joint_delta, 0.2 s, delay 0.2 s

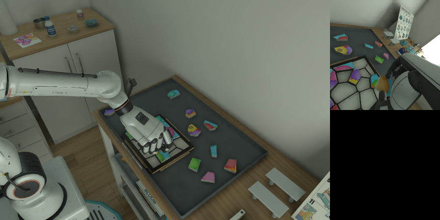R joints 0 -14 132 -60 61 73, 475 -108 81, 1 0 -100, 43 -90 1, 27, tips 24 34 155, 24 100 157, 9 64 89, -14 61 80, -32 60 72. Torso joints 357. Base. Camera 194 -623 807, 41 61 -68, 82 -58 -3

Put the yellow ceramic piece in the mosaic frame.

R426660384476770748485t501506498i501495498m500500500r500500500l500500500 B500500500
